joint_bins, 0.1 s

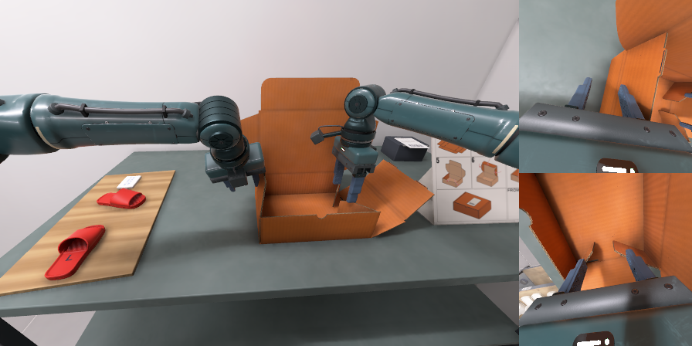R joints 107 36 -96 80 102 -97 -52, 528 -205 84, 0 -2 -100, 100 9 0, 71. L joints 114 27 -99 105 81 -74 91, 509 48 105, 53 -9 -84, 12 -98 18, 49. Torso joints 245. Base. Head 1 30. Camera 116 3 358, 87 2 -49, 2 -100 0

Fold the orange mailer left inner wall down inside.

128 128 128 128 128 128 128 163 129 120 123 123 129 122 124 139 127 128 128 128 128 128
